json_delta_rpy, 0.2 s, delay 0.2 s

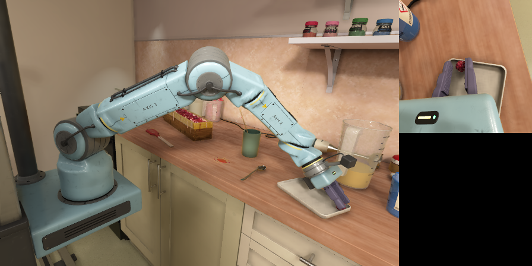R 476 -583 936, -5 -74 -67, -100 6 0, 25. Base. Camera -147 -660 1269, 69 66 -31, 70 -71 5

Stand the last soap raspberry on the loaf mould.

{"arm": {"position": {"x": 0.0, "y": 0.4, "z": -0.5}, "grip": 0.24}}
